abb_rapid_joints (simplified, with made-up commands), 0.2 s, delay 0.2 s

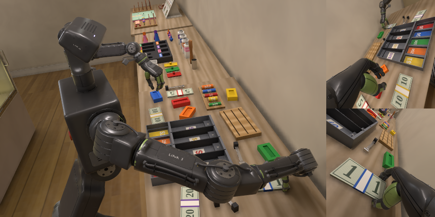R joints 68 43 -76 49 115 -64 -75, 584 -319 14, 1 0 -100, 39 92 0, 62, tips 14 9 124, 24 85 125, 6 86 125, -10 40 65, -22 39 59. L joints 64 97 -63 121 112 -57 -32, 354 338 182, 0 -1 -100, -63 78 0, 16, tips 15 -31 124, 24 -63 125, 6 -63 125, -10 -41 66, -21 -39 60. Torso joints 454. Base. Camera -1 -879 847, 25 81 -53, 92 -37 -12
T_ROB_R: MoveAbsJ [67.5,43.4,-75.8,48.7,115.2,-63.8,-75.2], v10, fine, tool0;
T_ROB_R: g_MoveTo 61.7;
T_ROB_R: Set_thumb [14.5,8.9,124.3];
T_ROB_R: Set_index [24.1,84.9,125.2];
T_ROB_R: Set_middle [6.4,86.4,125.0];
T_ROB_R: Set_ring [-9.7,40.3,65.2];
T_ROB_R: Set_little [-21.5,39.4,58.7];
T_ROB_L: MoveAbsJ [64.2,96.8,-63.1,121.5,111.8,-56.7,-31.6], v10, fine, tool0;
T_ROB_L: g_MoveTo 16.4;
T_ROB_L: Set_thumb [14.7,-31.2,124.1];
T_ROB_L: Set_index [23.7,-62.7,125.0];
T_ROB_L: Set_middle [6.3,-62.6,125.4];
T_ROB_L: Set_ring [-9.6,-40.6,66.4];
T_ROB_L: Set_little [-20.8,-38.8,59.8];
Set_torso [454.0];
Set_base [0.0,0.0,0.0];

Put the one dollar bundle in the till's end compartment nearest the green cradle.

T_ROB_R: MoveAbsJ [67.5,43.3,-76.1,48.5,114.9,-63.8,-75.0], v10, fine, tool0;
T_ROB_R: g_MoveTo 44.5;
T_ROB_R: Set_thumb [19.4,60.0,108.4];
T_ROB_R: Set_index [21.1,53.8,119.2];
T_ROB_R: Set_middle [6.0,61.7,119.0];
T_ROB_R: Set_ring [-9.7,40.3,60.6];
T_ROB_R: Set_little [-20.9,39.9,54.5];
T_ROB_L: MoveAbsJ [64.2,96.7,-63.1,121.4,111.7,-56.7,-31.5], v10, fine, tool0;
T_ROB_L: Set_thumb [14.4,-30.8,123.9];
T_ROB_L: Set_middle [6.3,-62.5,125.4];
T_ROB_L: Set_little [-20.6,-38.7,59.8];
